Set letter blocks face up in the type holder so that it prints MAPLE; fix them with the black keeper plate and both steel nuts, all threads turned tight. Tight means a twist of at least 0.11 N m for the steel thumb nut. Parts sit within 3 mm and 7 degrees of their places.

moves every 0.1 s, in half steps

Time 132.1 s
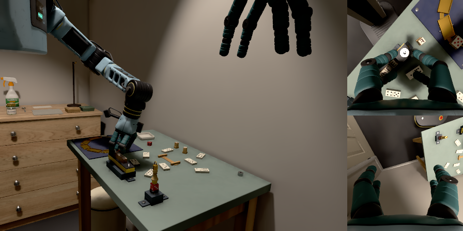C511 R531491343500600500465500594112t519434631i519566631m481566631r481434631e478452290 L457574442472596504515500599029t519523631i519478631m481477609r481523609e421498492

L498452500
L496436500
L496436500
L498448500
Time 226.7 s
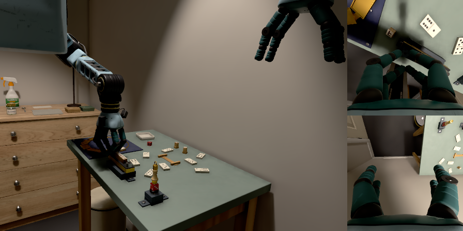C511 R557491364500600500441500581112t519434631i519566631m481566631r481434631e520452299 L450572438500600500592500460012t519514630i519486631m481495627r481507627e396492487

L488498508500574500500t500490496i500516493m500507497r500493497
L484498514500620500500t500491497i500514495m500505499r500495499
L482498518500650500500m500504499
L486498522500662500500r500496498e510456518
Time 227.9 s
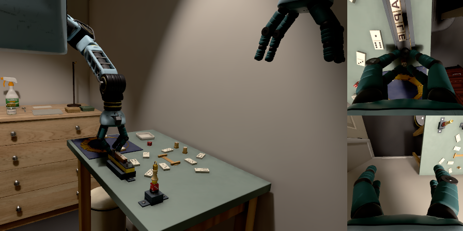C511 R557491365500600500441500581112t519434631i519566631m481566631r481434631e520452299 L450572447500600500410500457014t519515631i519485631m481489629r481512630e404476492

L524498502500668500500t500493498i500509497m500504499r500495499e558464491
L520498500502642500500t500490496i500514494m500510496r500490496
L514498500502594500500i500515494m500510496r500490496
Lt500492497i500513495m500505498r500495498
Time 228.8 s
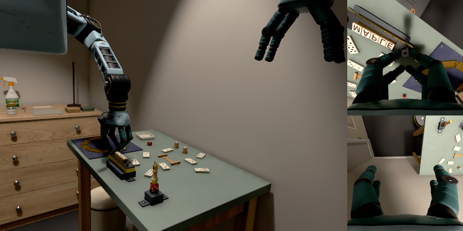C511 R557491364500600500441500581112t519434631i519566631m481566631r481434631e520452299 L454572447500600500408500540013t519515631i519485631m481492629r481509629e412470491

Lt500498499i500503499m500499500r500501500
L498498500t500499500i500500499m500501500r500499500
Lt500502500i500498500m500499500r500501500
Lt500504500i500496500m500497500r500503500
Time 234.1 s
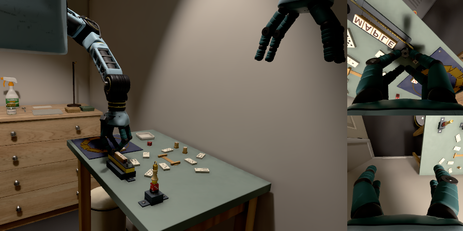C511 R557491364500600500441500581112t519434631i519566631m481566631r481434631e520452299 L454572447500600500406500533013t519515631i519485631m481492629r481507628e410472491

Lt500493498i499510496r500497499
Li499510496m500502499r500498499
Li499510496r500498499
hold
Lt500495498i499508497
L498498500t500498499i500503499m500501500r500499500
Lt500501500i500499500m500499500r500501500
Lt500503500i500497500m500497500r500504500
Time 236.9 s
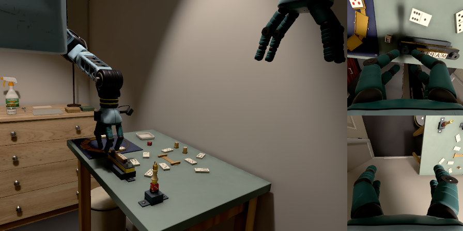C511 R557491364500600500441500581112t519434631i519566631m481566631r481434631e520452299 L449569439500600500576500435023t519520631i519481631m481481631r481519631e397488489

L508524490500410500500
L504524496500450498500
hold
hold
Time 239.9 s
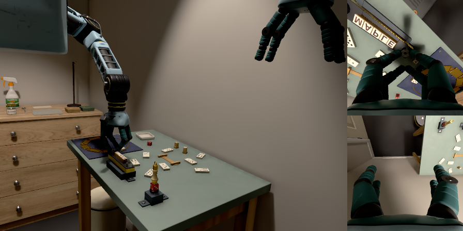C511 R557491364500600500441500581112t519434631i519566631m481566631r481434631e520452299 L454572447500600500405500533013t519515631i519486631m481493628r481507628e411471491

Lt500495498m500499500r500501500
Li500507497m500499500r500501500
Lt499496499i500506498m500498501r500502501
Li500507497m500499500r500501500
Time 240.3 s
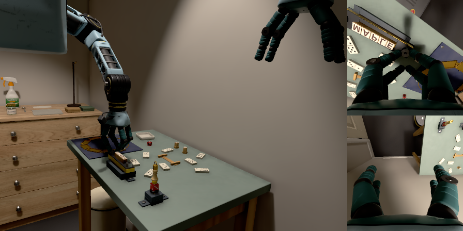C511 R557491364500600500441500581112t519434631i519566631m481566631r481434631e520452299 L454572447500600500408500540013t519515631i519486631m481492629r481508629e413470491

Lt500496499i500506498m500501500r500499500
L498498500t500498499i500502499m500501499
Lt501501500i500499500m500499500r500501500
Lt500503500i500497500m500497500r500504500
Lt500504500i500496500m500496500r500505500
hold
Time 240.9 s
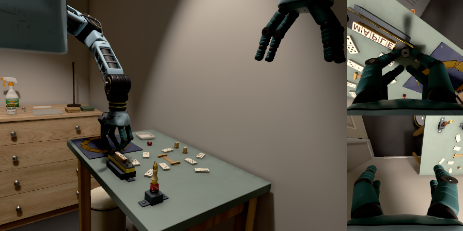C511 R557491364500600500441500581112t519434631i519566631m481566631r481434631e520452299 L454572447500600500408500540019t519518631i519483631m481490628r481511629e413470491

L496498500t500501500m500495501r500505501
Lm500494502r500505502
L496496500500492500500i500499500m500494502r500506502
L490486502500452500500m500495502
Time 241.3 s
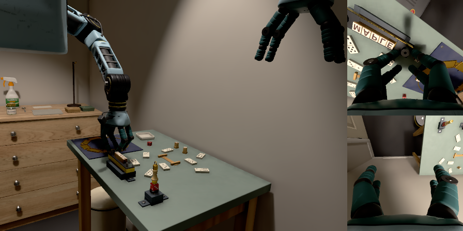C511 R557491364500600500441500581112t519434631i519566631m481566631r481434631e520452299 L454572447500600500408500540022t519519631i519481631m481485630r481515630e412470491

L482476502500406500500r500503501
L476476500500368500500
L472484496500348500500
L474492492500340500500m500499500r500501500
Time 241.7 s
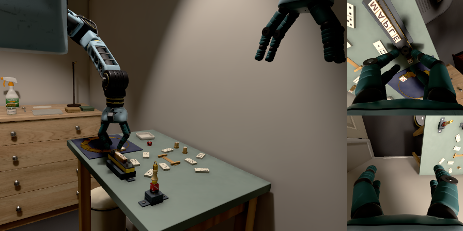C511 R557491364500600500441500581112t519434631i519566631m481566631r481434631e520452299 L451569447500600500401500483022t519519631i519481631m481481631r481519631e406472493

L476498488500338500500
L480500484500338500500e470532498
L484500480500338498500
L488500476500338498500
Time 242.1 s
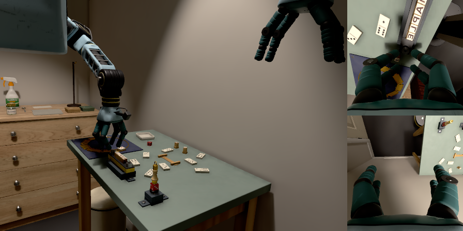C511 R557491364500600500441500581112t519434631i519566631m481566631r481434631e520452299 L448568445500600500449500414022t519519631i519480631m481481631r481519631e400477493

L492500476502338500500
L498500474500338500500
L504500476500338500500
L510500476500336498500e498536486
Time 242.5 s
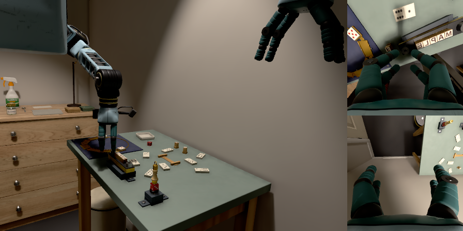C511 R557491364500600500441500581112t519434631i519566631m481566631r481434631e520452299 L448568442500600500522500402022t519519631i519480631m481481631r481519631e398483491

L512502480500342500500e500536484
L512514486502374500500
L508526492500412500500
L504524496500450498500
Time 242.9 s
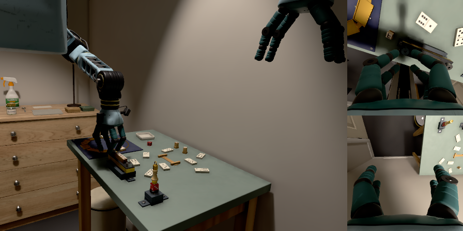C511 R557491364500600500441500581112t519434631i519566631m481566631r481434631e520452299 L450569439499600500585500447022t519519631i519480631m481481631r481519631e398489488

L502516498500476498500
L498506498
hold
hold
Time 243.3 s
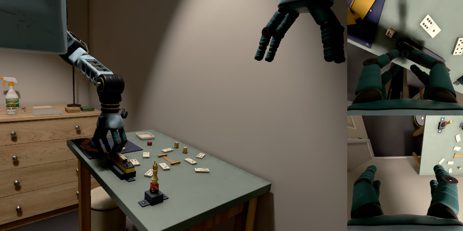C511 R557491364500600500441500581112t519434631i519566631m481566631r481434631e520452299 L450572438500600500592500460022t519519631i519480631m481481631r481519631e398490488

hold
Lt500495500i500505500m500505500r500496500
hold
Lr500496500
Lt500498499i500503499m500503499r500497499
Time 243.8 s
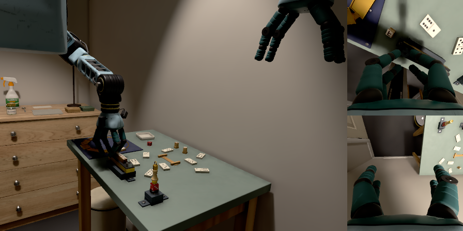C511 R557491364500600500441500581112t519434631i519566631m481566631r481434631e520452299 L450572438500600500592500460015t519516631i519484631m481485631r481516631e398490488

Lt500492497i500511496m500511496r500489496
Lt500487494i500519491m500518492r500482492
L494500502500528500500i500519491m500516492
L488498506500574500500t499488495i500518492m500510495r500490496
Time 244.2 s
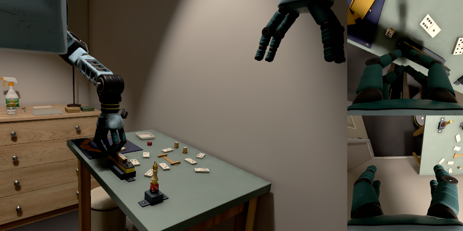C511 R557491364500600500441500581112t519434631i519566631m481566631r481434631e520452299 L450572438500600500591500458012t519514630i519486630m481495627r481506627e398490488

L484498512500620500500t499489496i500517493m500507497r500493497
L482498518500650500500t500490497i500516494m500506498r500494498
L486498522500662500500i500515494e512456518
L490498526500666500500t500491497i500514494m500505498r500495498e516454516
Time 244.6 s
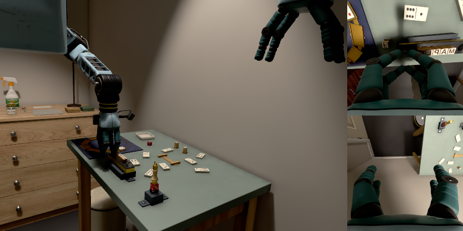C511 R557491364500600500441500581112t519434631i519566631m481566631r481434631e520452299 L448572440500600500553500415012t519514631i519485631m481494628r481506628e398486490

L496500526500668500500t500493498i500512496m500502499r500498499e520454514
L502500526500668500500t500495498i500509497m500499500r500501500e522456512
L508500526500668500500t500496499i500507498m500498501r500503501e526456510
L512498522500668500500t500497499i500505498m500496501r500504501e534458506
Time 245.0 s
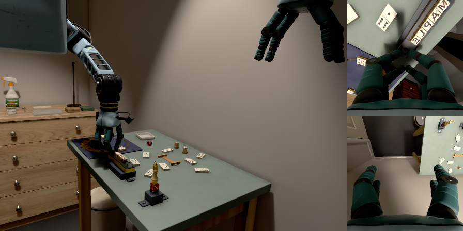C511 R556491365500600500441500581112t519434631i519566631m481566631r481434631e520452299 L448572445500600500457500410013t519514631i519485631m481493628r481508628e402479492

L518498520500668500500t500497499r500504501e542458502
L522500514502668500500t500497499i500504498m500497501r500503501e536472500
L524500508502668500500i500506498m500500501r500500501e536480496
L524500502500668500500t500493498i500509497m500504499r500496499
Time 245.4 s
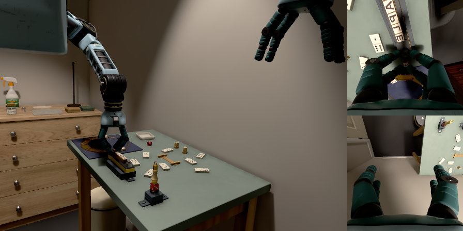C511 R557491364500600500441500581112t519434631i519566631m481566631r481434631e520452299 L451572447500600500403500478014t519515631i519485631m481490629r481511629e407474492

L520498500500642500500t500492497i500511496m500507497r500493497
L514498498500594500500m500505498r500495498
Lt500494498i500508498m500501500r500499500
Lt500495499i500507498m500498501r500502501
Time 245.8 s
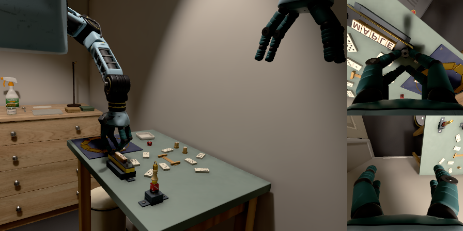C511 R557491364500600500441500581112t519434631i519566631m481566631r481434631e520452299 L454572447500600500407500538013t519514631i519485631m481493628r481508628e411471491

Lt500496499i500506498m500497501r500502501
L498500500t500496499i499504499m500497501r500503501
Lt500497499i499503499m500496501r500504501
L498498500t500498499i500502499m500499500r500501500
L498492500t499500500i500501500m500502500r500498500
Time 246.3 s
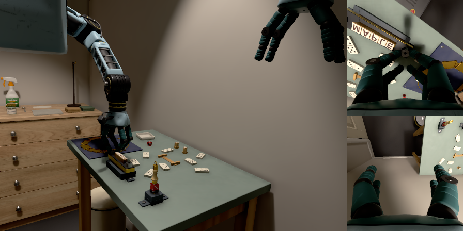C511 R557491364500600500441500581112t519434631i519566631m481566631r481434631e520452299 L454572447500600500408500540014t519515631i519485631m481490630r481511629e412471491

L494484502500474500500t500502500i500498500m500500499r500500499
L486476502500428500500t500504500i500496500m500497500r500503500
L478476500500384500500t500504500i500496500m500496500r500504500
L474484498500356500500m500493501r500506501
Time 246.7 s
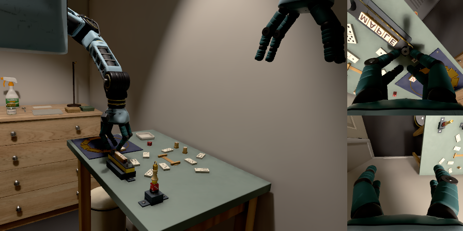C511 R557491364500600500441500581112t519434631i519566631m481566631r481434631e520452299 L453569447500600500401500513021t519519632i519482631m481488629r481512629e408471492

L474492494500344500500m500494502r500505502
L474498490500340500500m500494502r500505502
L478500486500338500500m500496501r500504501
L480500482500338500500e472532496
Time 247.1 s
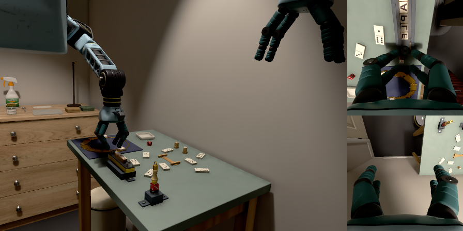C511 R557491364500600500441500581112t519434631i519566631m481566631r481434631e520452299 L449568446500600500424500435023t519520632i519480631m481482631r481518631e401476493

L486500478500338500500t500499499e480532494
L490500476500338500500m500499500
L496500474502338498500
L502500474502336498500
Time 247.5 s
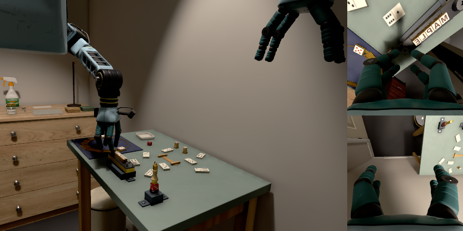C511 R557491364500600500441500581112t519434631i519566631m481566631r481434631e520452299 L448568443500600500489500401022t519519631i519480631m481481631r481519631e398481492

L506500476502336498500
L510500478500336500500
L512504484500358500500e500534484
L510514488500392500500e504528486
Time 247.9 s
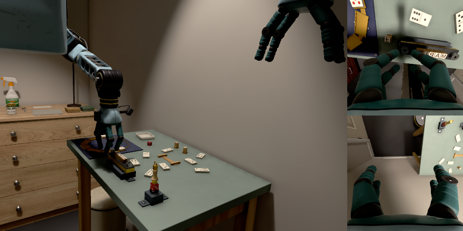C511 R557491364500600500441500581112t519434631i519566631m481566631r481434631e520452299 L449568439500600500576500435022t519519631i519480631m481481631r481519631e397488489

L506520494500432498500
hold
hold
hold
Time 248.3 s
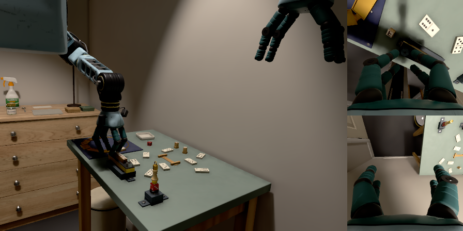C511 R557491364500600500441500581112t519434631i519566631m481566631r481434631e520452299 L450571438500600500591500460022t519519631i519480631m481481631r481519631e397490488

hold
L498500500500500500500
hold
Lt500496500i500506500m500505500r500496500
hold
Lt500496500m500505500r500496500
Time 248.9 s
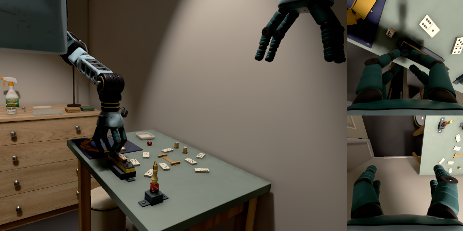C511 R557491364500600500441500581112t519434631i519566631m481566631r481434631e520452299 L450571439500600500592500460016t519516631i519484631m481483631r481517631e397491488

Lt500496500i500506500m500505500r500496500
Lt500496500i500501499m500505500r500496500
L498500498t500501500m500505500r500496500
Li500500499m500505500r500496500
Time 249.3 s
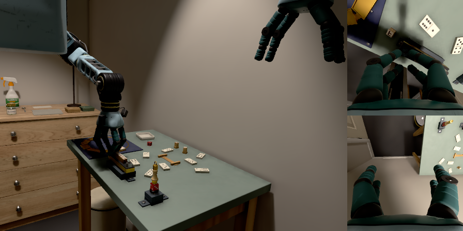C511 R557491364500600500441500581112t519434631i519566631m481566631r481434631e520452299 L450571439500600500592500460012t519514631i519485632m481488631r481513631e397491488

Lm500505500r500496500
Lm500505500r500496500
Lm500504500r500496500
Lr500496500
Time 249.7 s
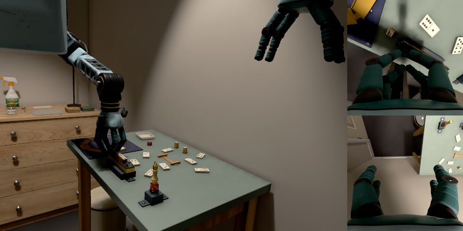C511 R557491364500600500441500581112t519434631i519566631m481566631r481434631e520452299 L450571438500600500592500460015t519516631i519485631m481494631r481509631e397491488

Lr500499500
Lt500495498i500509497m500509496r500492496
hold
hold
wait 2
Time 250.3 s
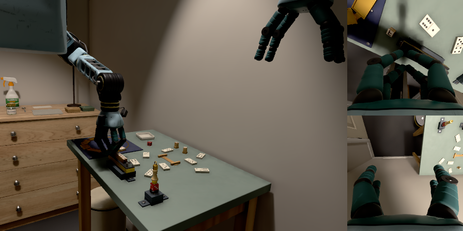C511 R556491364500600500441500581112t519434631i519566631m481566631r481434631e520452299 L450571438500600500592500460006t519512629i519490629m481495631r481507630e397491488

Lt500498500i500506498m500509496r500492497
Lt500497500i500506498m500510495r500491496
Lt500497499i500507497m500512494r500489495
Lt500496498i500508497m500513493r500488494
Lt500496498i500509496m500514493r500486493
Lt500496499i500510496m500515492r500485493
Lt500495498i500511495m500516491r500484492
Lt500494498i500512495m500517491r500483492
Li500514494m500518490r500482491
Lt500493497i500515493m500520489r500481490
L498504500t500492497i500516492m500521488r500480489
L500508500t500491496i500517491m500522487r500479488
L496510502500518500500i500518490m500523486r500478487
L492512504500552500500t500490495i500519489m500524485r500477486
